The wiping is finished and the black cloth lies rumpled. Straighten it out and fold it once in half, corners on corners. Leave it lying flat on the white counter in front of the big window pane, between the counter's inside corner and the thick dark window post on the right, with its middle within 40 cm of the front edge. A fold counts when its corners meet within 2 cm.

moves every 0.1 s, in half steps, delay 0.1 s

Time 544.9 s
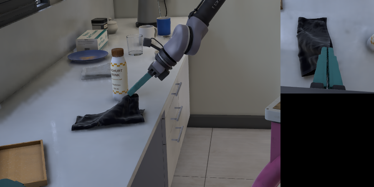C519 R487620609426567502512510599002e600511632

R520540526486498500500
R514532516488498500500
R506516506
R502504502
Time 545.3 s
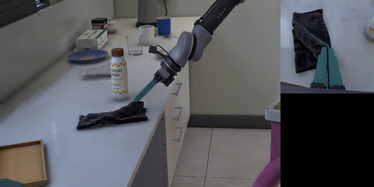C519 R491628614426567494510521597002e609522637

R500498496
hold
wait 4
R498496494
hold
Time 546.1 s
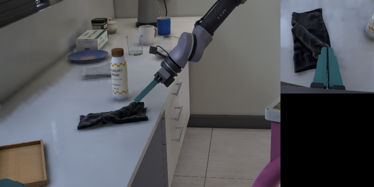C519 R491628614426567493510521597002e609522638

hold
R502498498
R502498500
R504504502
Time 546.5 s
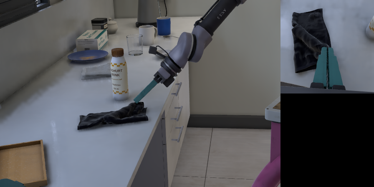C519 R491628614426567493510521597002e609522638

R508510506
R510514510
R512516512
R510514510
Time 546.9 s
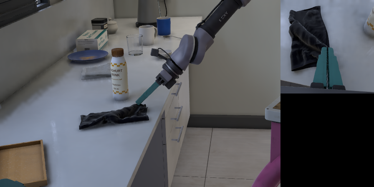C519 R492631616426567493510521597002e611525638

R508510506500500500518
R504502502
R502496500
R500492498
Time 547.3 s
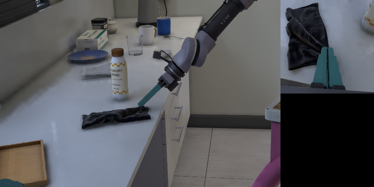C519 R494633618426567493510521597002e612527639

R500488498500500500524
R500478502
R498468504502502500514
R492454492504504500500
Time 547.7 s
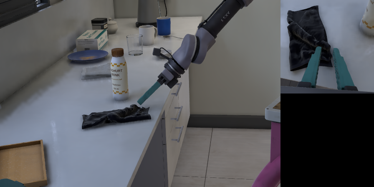C519 R494630619426567494510521597038e613525639

R482442476508506500515
R471438454514508500500e448432469
R461440437518510500516e429430459
R457440429518512502500e421434451
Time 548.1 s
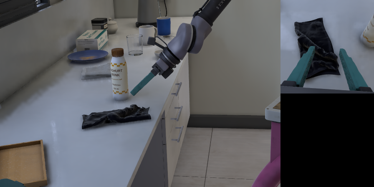C519 R488618612425567502515513598068e607513635

R459442431518512502509e423440447
R465448441516510500500e433452451
R475460456512508500500e451464459
R488478476e472480478
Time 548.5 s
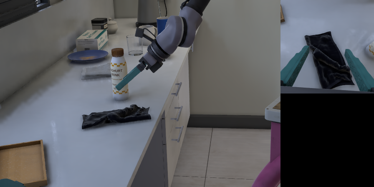C519 R480607599426565517523502597080e591500624

Re492496494
hold
hold
R500498498
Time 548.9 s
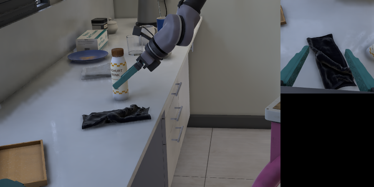C519 R479605597426565518524500597080e587498621

hold
R500498500
R502498500
hold
hold
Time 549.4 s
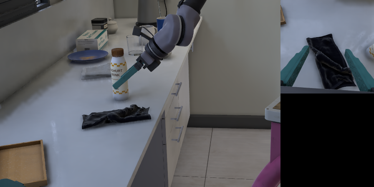C519 R479606597426565518524500597080e587498622

R502500500500502500489
R512514512
R526528526500504500470
R539544541498506498500
R547554549498508498460
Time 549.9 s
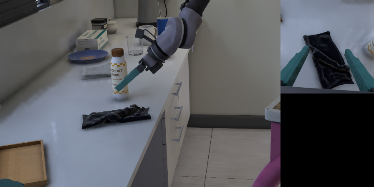C519 R482609601426565519526500597080e589501624

R549558553498508498475
R547556551498508498479
R541554545498508498500
R531552537498506498500
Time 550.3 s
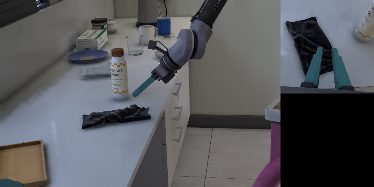C519 R492622612429567522532502595019e598512632

R518544520
R506534506
R498524500
R498518498
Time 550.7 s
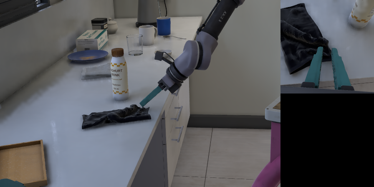C519 R497632617430567523534503594019e602521636

R500510498
hold
hold
hold
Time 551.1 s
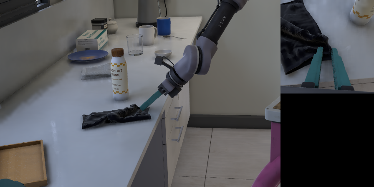C519 R496635618430567524534503594019e601524636

hold
hold
R498496496
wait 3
R500496498500500500481
hold
hold
